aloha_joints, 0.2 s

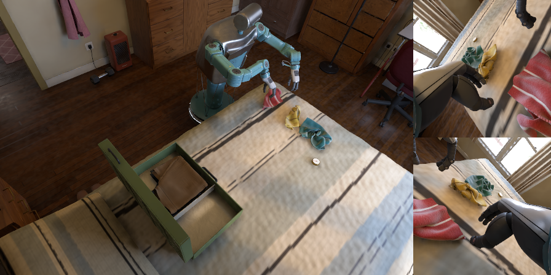R joints 112 21 -97 117 54 -88 98, 530 -29 147, -1 0 -100, 100 1 -1, 43, tips 15 18 124, 21 76 125, 4 76 125. L joints 71 40 -44 111 53 -85 25, 590 173 139, -4 2 -100, -90 44 4, 40, tips 15 -20 124, 21 -74 125, 4 -74 125. Torso joints 120. Base. Camera 1192 -1385 1409, -41 46 -79, 68 73 7
[1.231, 0.700, -0.765, 1.936, 0.918, -1.482, 0.436, 0.41, 0.015, -0.020, 0.124, 0.021, -0.074, 0.125, 0.004, -0.074, 0.125, 1.959, 0.370, -1.690, 2.040, 0.945, -1.534, 1.709, 0.45, 0.015, 0.018, 0.124, 0.021, 0.076, 0.125, 0.004, 0.076, 0.125, 0.120, 0.000, 0.000, 0.000]

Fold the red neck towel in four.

[1.172, 0.654, -0.821, 1.933, 0.817, -1.441, 0.484, 0.41, 0.015, -0.019, 0.124, 0.021, -0.075, 0.125, 0.004, -0.074, 0.125, 1.907, 0.371, -1.755, 2.006, 0.857, -1.478, 1.736, 0.45, 0.015, 0.018, 0.124, 0.021, 0.076, 0.126, 0.004, 0.076, 0.125, 0.121, 0.000, 0.000, 0.000]
